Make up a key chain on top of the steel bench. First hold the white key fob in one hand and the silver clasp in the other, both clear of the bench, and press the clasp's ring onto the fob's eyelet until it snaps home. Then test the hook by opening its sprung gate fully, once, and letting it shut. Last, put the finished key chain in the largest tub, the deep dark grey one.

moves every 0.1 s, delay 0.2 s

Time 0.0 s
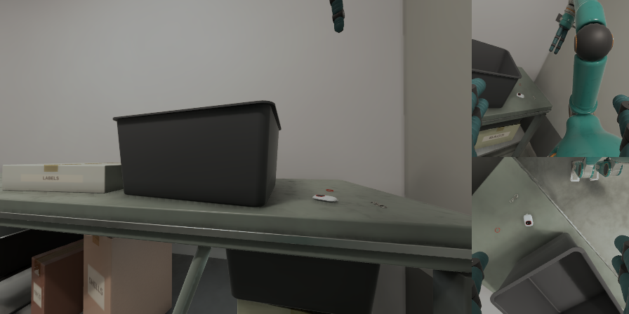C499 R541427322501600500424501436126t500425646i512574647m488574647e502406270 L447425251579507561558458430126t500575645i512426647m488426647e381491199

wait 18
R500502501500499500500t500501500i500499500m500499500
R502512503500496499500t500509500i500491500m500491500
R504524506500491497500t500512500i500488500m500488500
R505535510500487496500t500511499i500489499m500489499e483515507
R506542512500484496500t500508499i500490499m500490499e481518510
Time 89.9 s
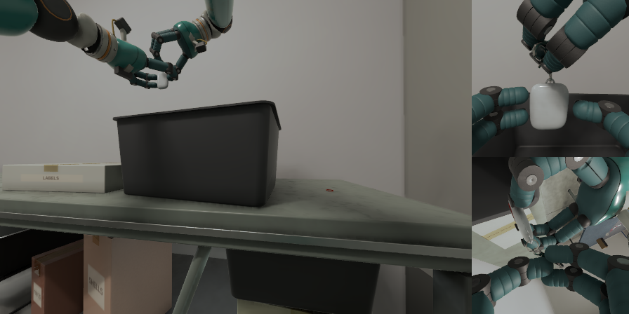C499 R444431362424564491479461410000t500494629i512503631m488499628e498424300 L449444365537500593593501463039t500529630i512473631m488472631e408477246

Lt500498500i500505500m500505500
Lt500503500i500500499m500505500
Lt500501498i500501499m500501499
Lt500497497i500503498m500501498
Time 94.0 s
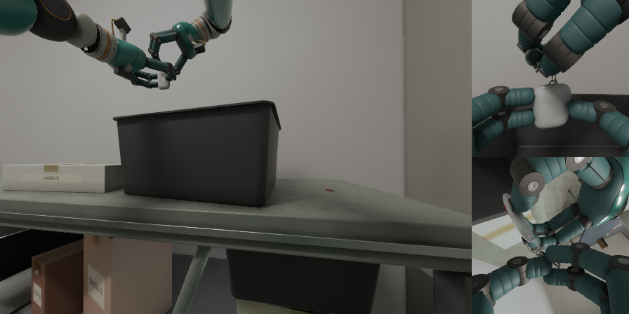C499 R443432362424564491479462410000t500493630i512504631m488500629e498424300 L449444365537500593593501463029t500525630i512479630m488479631e408477246

hold
hold
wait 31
Lt500494497i500504500
Lt500498499i500502500m500502500
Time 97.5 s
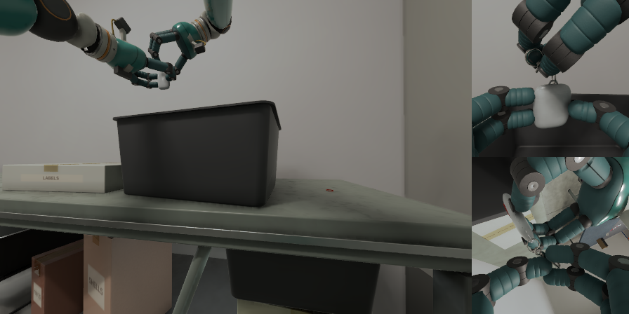C499 R443432362424564491479462410000t500493630i512504631m488500629e498424300 L449444365537500593593501463029t500525630i512479630m488479631e408477246

Lt500501500i500499500m500499500
Lt500502500i500498500m500498500
Lt500503500i500497500m500497500
Lt500504500i500496500m500496500
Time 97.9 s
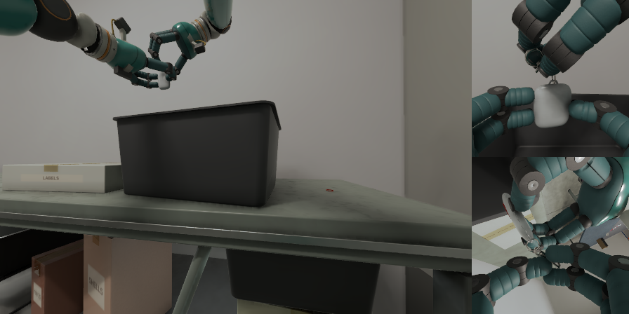C499 R443432362424564491479462410000t500493630i512504631m488500629e498424300 L449444365537500593593501463031t500526630i512478630m488478631e408477246

Lt500509502i500489503m500489503
Lt500508503i500490504m500489504
Lt500505502m500492503
hold
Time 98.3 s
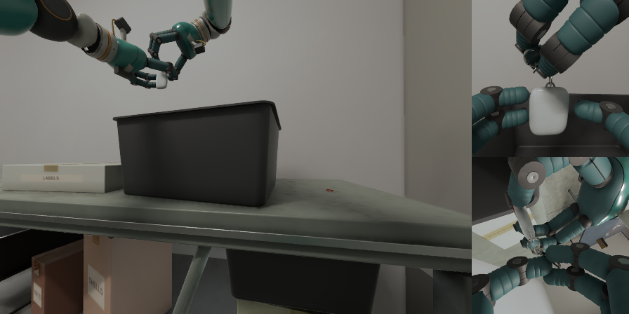C499 R443432362424564491479462410000t500493630i512504631m488500629e497424300 L449444365537500593593501463045t500533631i512470632m488470633e408477246

hold
hold
Li500499500
hold
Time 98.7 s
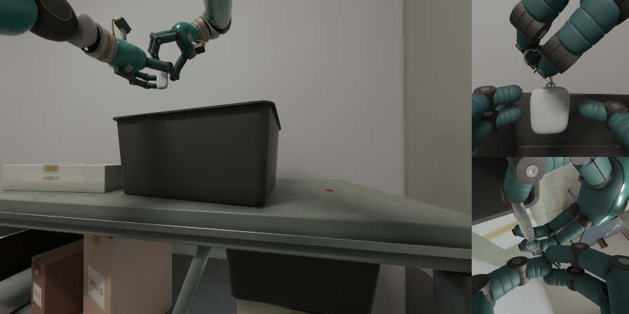C499 R443432362424564491479461410000t500493630i512504631m488500629e497424300 L449444365537500593593501463053t500536633i512466634m488465635e408477246

Lt500500501
L500500499
L499500497
L497500493
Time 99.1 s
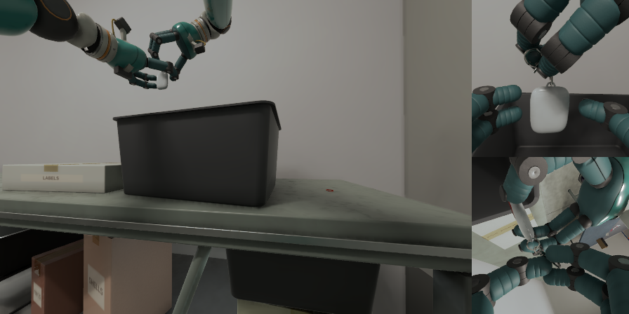C499 R443432362424564491479461410000t500493630i512504631m488500629e497424300 L449444365537500593593501463053t500536633i512465634m488465635e408477246

L495500488
L493499481
L490497474
L489495470
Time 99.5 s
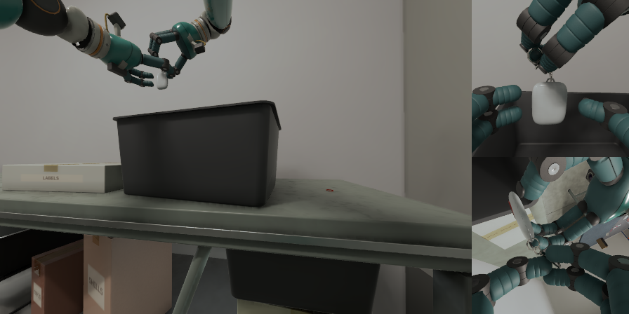C499 R443432362424564491479461410000t500493630i512504631m488500629e497424300 L447444361537500593593501463053t500536634i512465634m488465635e406478244

L488494469
L489493472
L491494477
L496496487
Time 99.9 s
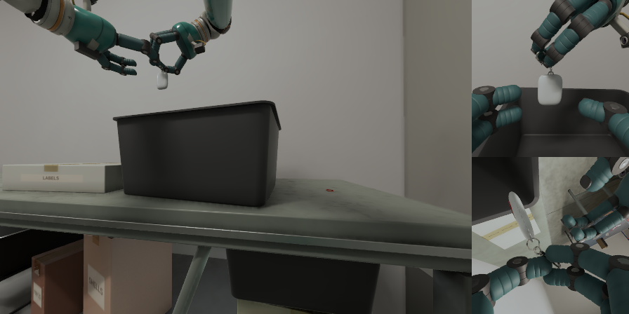C499 R443432362424564490479461410000t500493630i512504631m488500629e498424300 L442442348537499593593501463053t500536634i512465634m488465635e397481236

L499499496
L500500500
hold
L500500500
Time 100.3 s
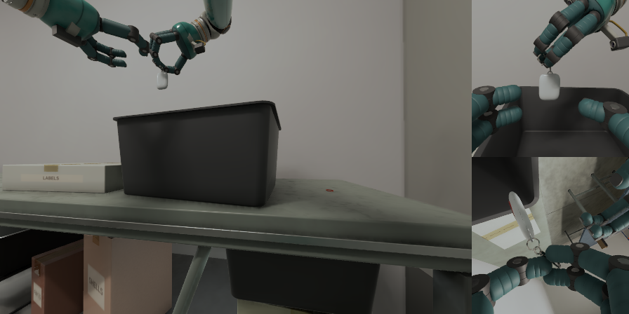C499 R443432362424564491479461410000t500493630i512504631m488500629e498425300 L440441344537500593593501463053t500536634i512465634m488465635e394481231

hold
hold
Re505493499
Re510487497
Re511486497
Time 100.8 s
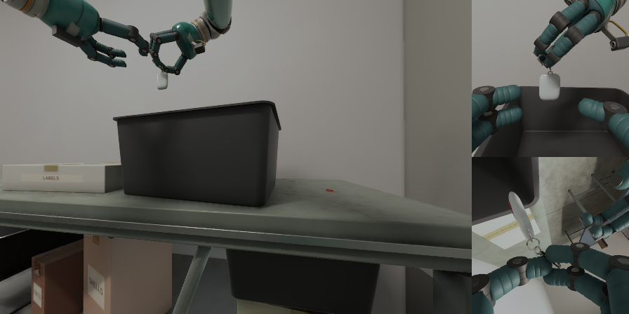C499 R443432362424564491479462410000t500493630i512504631m488500629e497424300 L440441343537500593593501463053t500536634i512465634m488465635e394481231

Re511487498
Re512488499
Re513488500
Re513489501
